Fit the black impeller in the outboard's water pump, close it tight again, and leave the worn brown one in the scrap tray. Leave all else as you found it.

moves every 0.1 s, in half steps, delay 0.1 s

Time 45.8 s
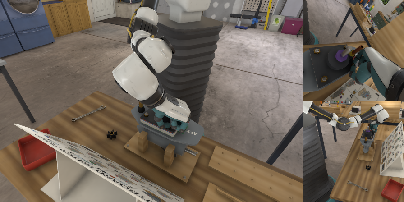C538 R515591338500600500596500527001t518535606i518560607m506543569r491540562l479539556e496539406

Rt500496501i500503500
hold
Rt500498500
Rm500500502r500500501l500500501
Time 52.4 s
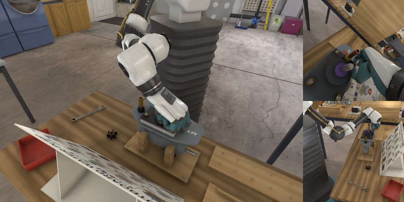C538 R515590338500600500590500457002t517535607i518561608m507543574r490540566l479539560e478552424

R504498501500446500500t503514491i503487492l501500497
R504498501499414502500t502514492m500500497r500500497l501500497
R503498503500404500500i502486493m500500497r500500497
R503498503500410500500m500500497r500500497l500500498
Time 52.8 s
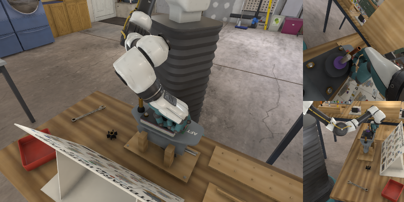C538 R515591338499600500600501492001t517535606i521560607m507543570r491540562l479539556e484548417

R504496506500426500500t502507497i497493497m500500499r500500499l500500499
R503496510500454500500t501500500i494499499m500500502r500500501l500500501
Rt499498501i496503500r500500502
Rt500497500i499504500
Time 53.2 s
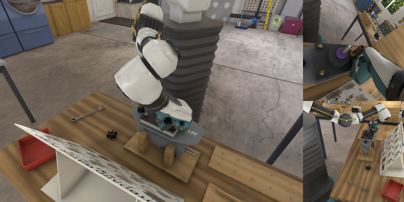C538 R515590338500600500594500533002t517534606i521559607m507543570r491540562l479539556e497538406

hold
Ri500502500
R501496503
Rt501499500i499500500m500500502r500500502l500500501
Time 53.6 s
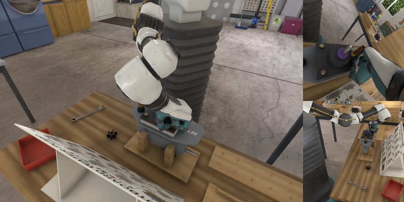C538 R515591338500600500594500533006t517532606i521563607m507543570r491540562l479539556e497538406

Ri498501501m500500503l500500502
Rt501499501
Rt500499501i498501501r499500502l500500502
R501496504500504500500i499500500m500500501
R499496502500530500500
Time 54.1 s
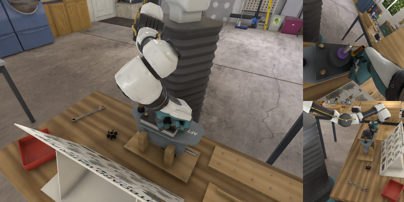C538 R515591338500600500594500533008t518531606i518564608m507543573r490540565l479539559e497538406

R497498503499560502500
R496496505500582500500
R498496506500594500500
R501494504499596497500t500505500i500495500
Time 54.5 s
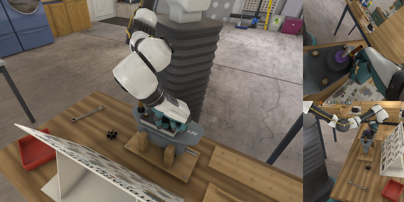C538 R515591338499600500600501502008t517531607i518563608m507543574r490540566l478539559e488546414

R503496503499568497500
R503496503499534497500i499500500
R502496501500508500500t500501500i500502499
R502498501500490500500t500503497i501493497m500500499r500501499l500500499
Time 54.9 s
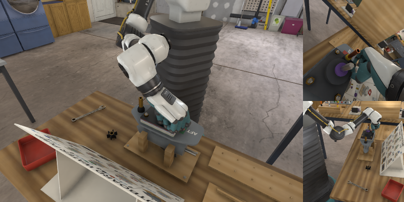C538 R515590338500600500590500457003t517534607i518561608m507543574r490540566l478539559e478552424

R504498501500454500500t501507495i502488495m500500497r500500497l501500497
R504498501499420502500t501507495
R504496501499404502500t501504498i501494498m500500497r500500497l501501497
R503496503500404500500t501505497i501494497m500500497r500500497
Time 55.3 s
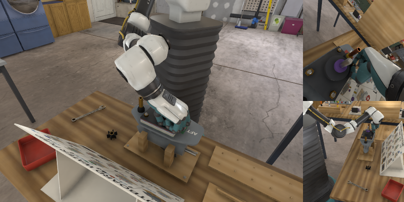C538 R515591338500600499599500488001t517534606i518559607m507543571r490540563l479539557e486547415

R502496505502418501500t501504498i501496498m500500499r500500499l500500499
R502496505502450501500t499501500i500499500m500500501r500500501l500499501
R501496504500492500500t500498501i500502500m500500502r500500502
R497496503500536500500t499496501i499503500
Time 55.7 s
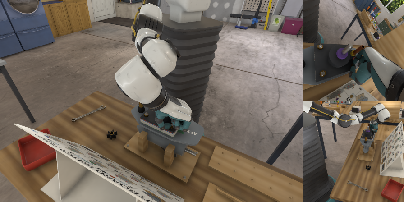C538 R515591338500600500595500533002t518534606i518559607m507543570r490540562l479539556e496538406

R497496503500568500500
R499496504500588500500t500500499
R501496504500600500500t500501499
R501496504498590499500t500505500m499500503r500500503l500500503
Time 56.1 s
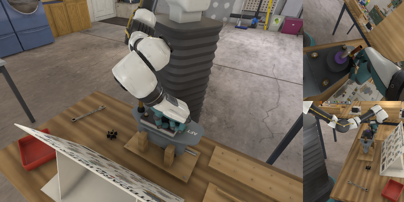C538 R515591338499600500599501489006t517531606i518562607m507543571r490540563l479539557e483549418

R501494504498558499500
hold
R502496501t500500499i500498499
R502498501500480500500t501505496i501493497m500501498r500501498l501500498
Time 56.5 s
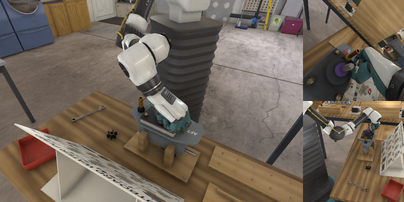C538 R515590338500600500590500457003t517535607i518562607m506543574r490540566l478539559e478552424

R504498501500442500500t502511493i503488494m500500497r500500497
R504498501500412500500t502513493i503487493m500500497r500500497l501500497
R504498501500402500500i502486493m500500497r500500497
R505498504500406500500m500500497l500500498
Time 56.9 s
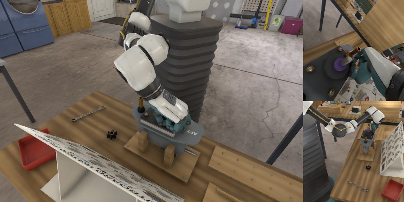C538 R515590338500600500600500493001t517535605i521560607m506543570r490540563l479539557e487546414

R505498504500428500500t501506497i500493497m500500499r500500499l500500499
R502498505502460501500t500499500i502500500m500500502r500500502l500500501
R501498504500506500500t500498501i502503500r500500502
R499498504499548502500
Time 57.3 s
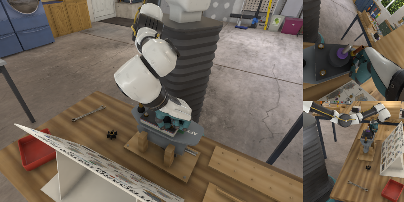C538 R515590338500600500594500533003t518534605i519560607m506543570r490540563l479539556e496539406

R497498503499576502500
R498496506500592500500
R499496504498600499500t499501499i499499500m500500504r500500503l500500503
R501496504499582497500t500505500i498496501
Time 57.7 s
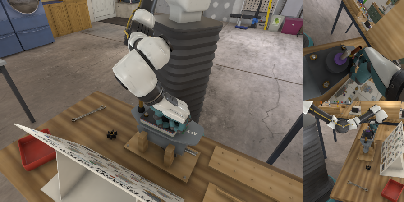C538 R515591338499600500599501485005t518533606i520563607m506543571r490540563l479539557e482549419

R503496503499548497500
Rt500501500i499498500
R502498501500500500500t501502498i501497498m500500499r500500499l500500499
R502498501499470502500t502508494i502491494m500500497r500500497l501500497
